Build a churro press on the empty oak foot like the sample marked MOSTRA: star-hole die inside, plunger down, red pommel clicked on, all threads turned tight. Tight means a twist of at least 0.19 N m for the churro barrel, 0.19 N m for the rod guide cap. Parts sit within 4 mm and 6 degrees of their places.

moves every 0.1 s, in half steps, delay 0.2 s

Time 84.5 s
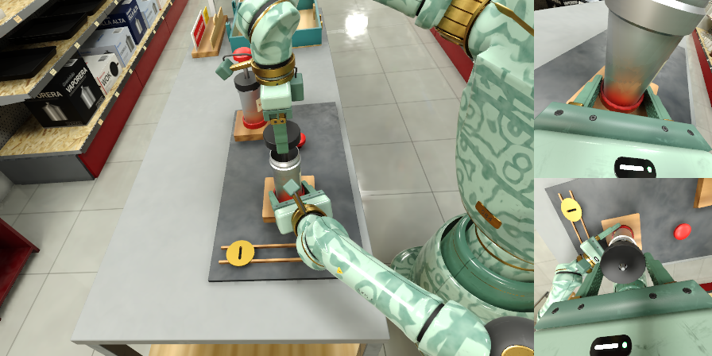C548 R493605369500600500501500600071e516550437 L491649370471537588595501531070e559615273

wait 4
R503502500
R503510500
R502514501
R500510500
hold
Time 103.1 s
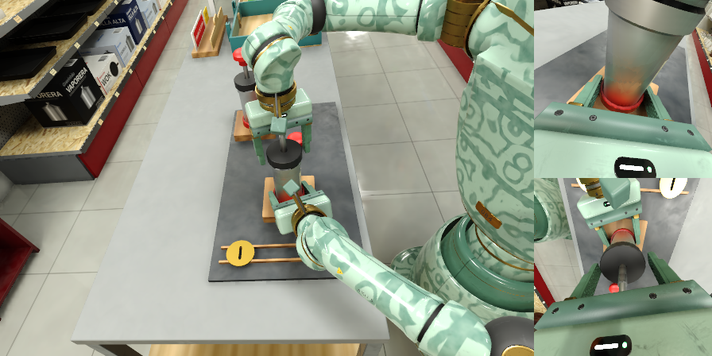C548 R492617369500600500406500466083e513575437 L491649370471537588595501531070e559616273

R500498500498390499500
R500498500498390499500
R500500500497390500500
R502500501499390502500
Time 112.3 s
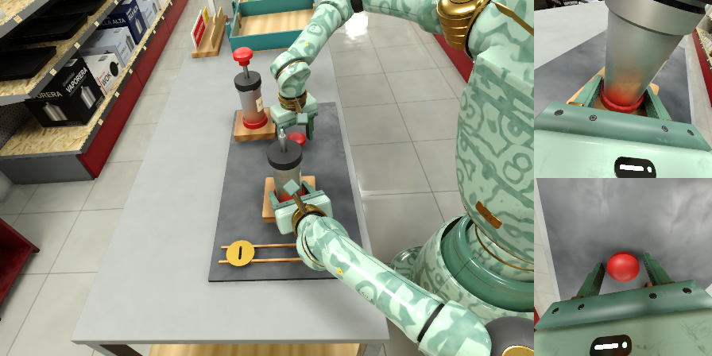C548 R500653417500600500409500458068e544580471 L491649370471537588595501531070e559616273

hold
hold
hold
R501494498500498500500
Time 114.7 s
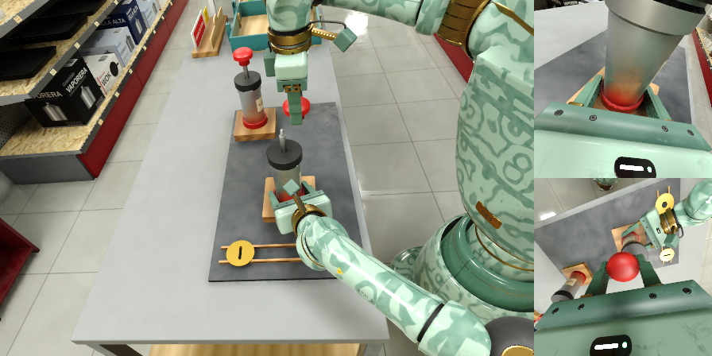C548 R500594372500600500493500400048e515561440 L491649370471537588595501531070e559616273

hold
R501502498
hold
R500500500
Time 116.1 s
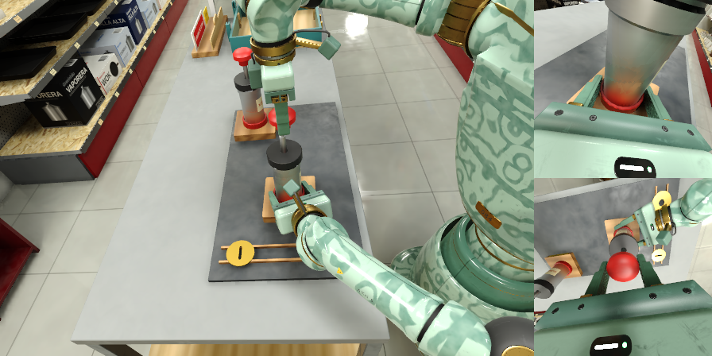C548 R493596369500600500504500400048e513561436 L491649370471537588595501531070e559616273

R502516501
R502518501
R500516500
R500510500
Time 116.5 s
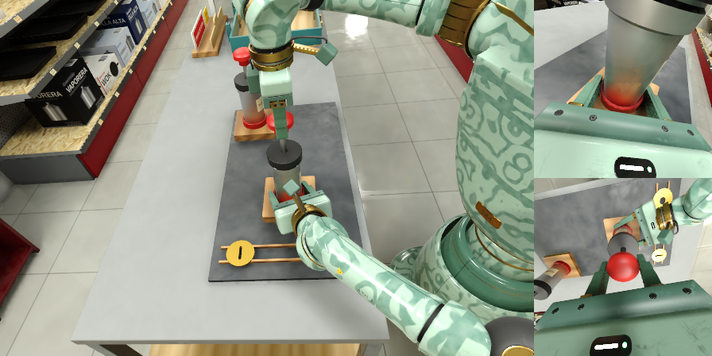C548 R493599369500600500504500400048e513562436 L491649370471537588595501531070e559616273

hold
hold
R500508500
R500514500
R500518500
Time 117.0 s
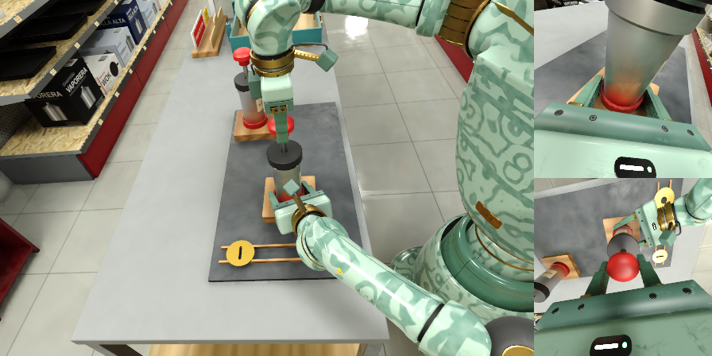C548 R493601369500600500504500400048e513563436 L491649370471537588595501531070e559616273

R500522500
hold
hold
R499512502
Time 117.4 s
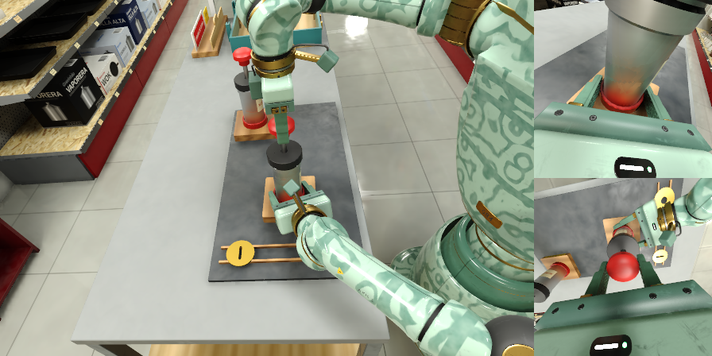C548 R493601369499600500504500400048e513563436 L491649370471537588595501531070e559616274

R499500502
R497488500
R500474500
R503464500
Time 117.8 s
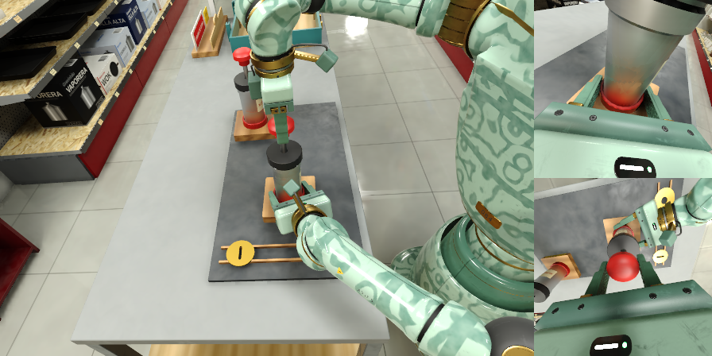C548 R493601369500600500504500400048e513563436 L491649370471537588595501531070e559616273

R501466498
R500474500
R500480500
hold
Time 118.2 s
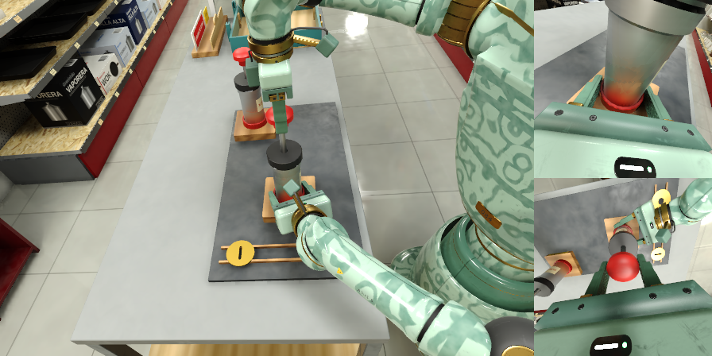C548 R493595369500600500504500400048e513560435 L491649370471537588595501531070e559616273

R500496500
hold
hold
R500514500
R500528500
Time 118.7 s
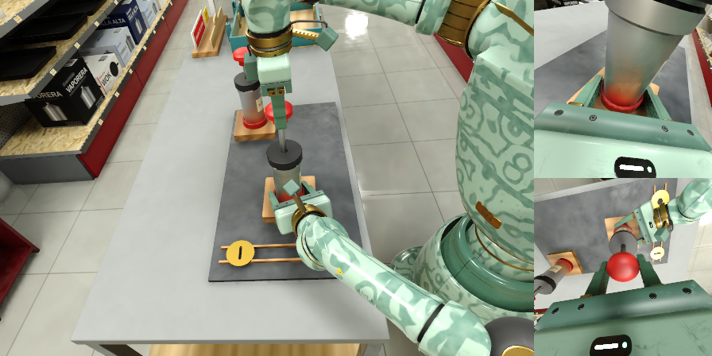C548 R493593369500600500504500400048e513558435 L491649370471537588595501531070e559616273

R500534500
R502532501
R502524501
R500516500
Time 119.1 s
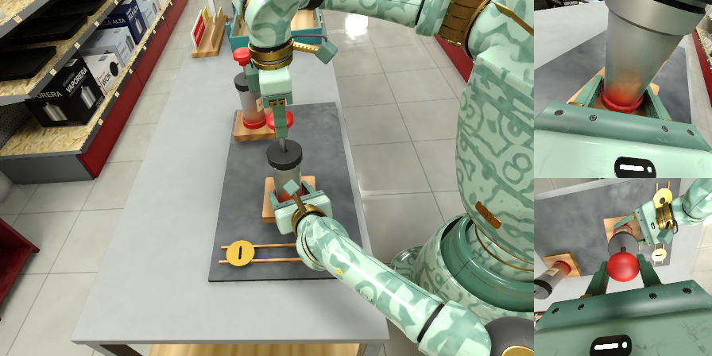C548 R493599369500600500504500400048e513561436 L491649370471537588595501531070e559616273

R500508500
R500506500500500500527 L500506500498500499520
hold
hold
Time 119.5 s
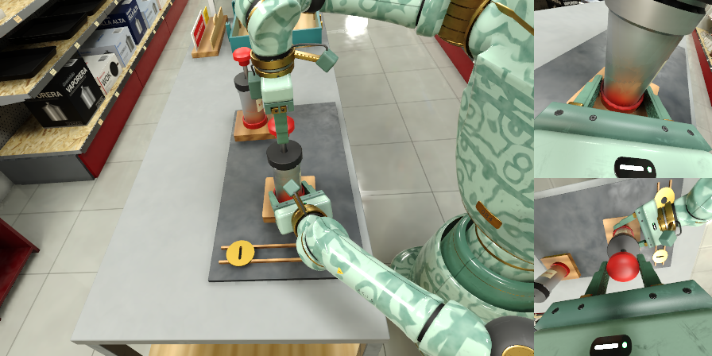C548 R493601369499600500504500400048e513563436 L491649370471537588595501531070e559616274

L503502500
R503496500 L502502497
R500480500 L506496482
R500458500 L511488466
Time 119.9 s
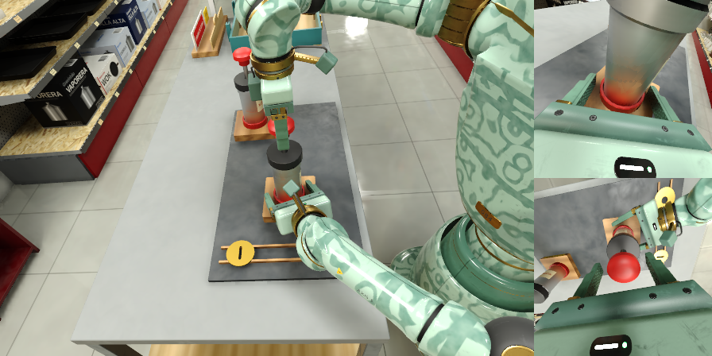C548 R493602369500600500504500400075e513564436 L492649370471537588595500531090e559616273

R501436498 L516478457
R503424500 L517472455
R503428500 L518462451
R500442500 L519454446
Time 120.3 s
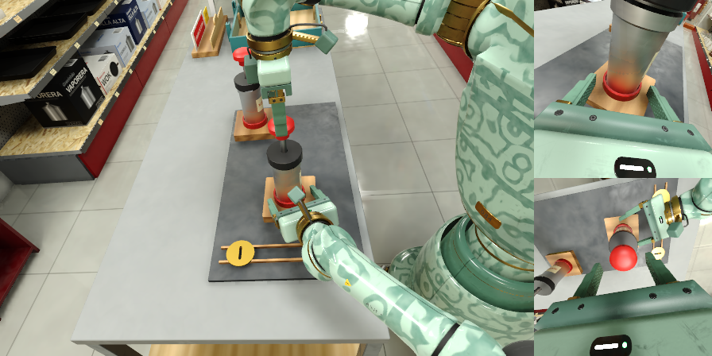C548 R493592369500600500504500400075e513559435 L494646362471538588595501531090e561614266

R500460500 L518454448
R503474500 L516458457
R500486500 L512466471
R500496500 L509478482e503480480
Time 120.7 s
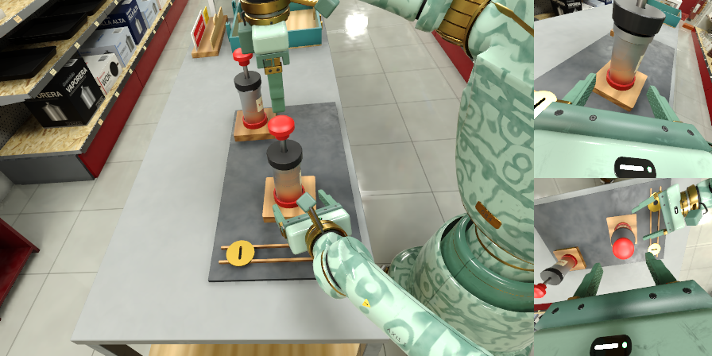C548 R493581369500600500504500400075e515550434 L497637351471538588595501531090e563609253

R502500501 L505488491
hold
hold
hold
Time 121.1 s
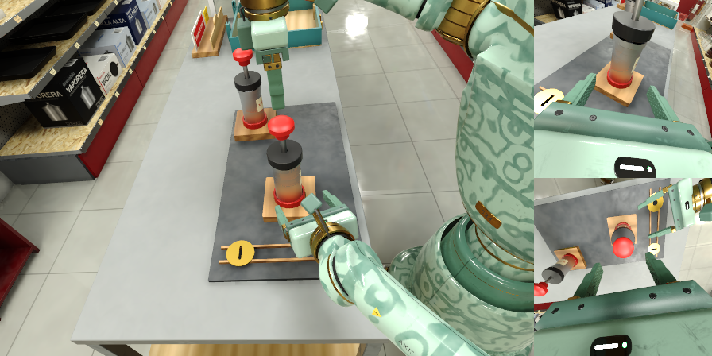C548 R493580369500600500504500400075e515549433 L499633348471537588595501531090e565604248

hold
hold
hold
hold
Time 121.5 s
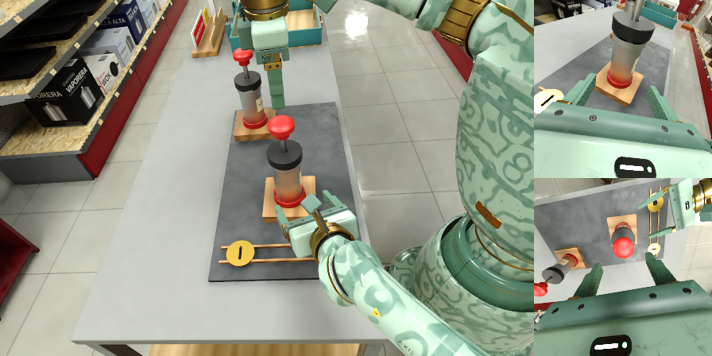C548 R493580369500600500504500400075e515549433 L499633348471537588595500531090e565604248

hold
hold
hold
hold
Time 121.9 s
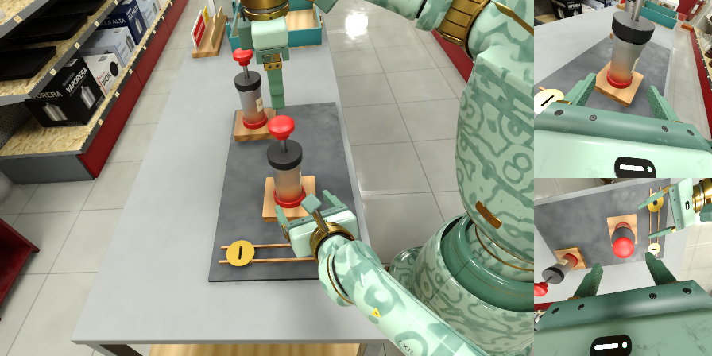C548 R493580369500600500504500400075e515549433 L499633348471537588595500531090e565604248

done
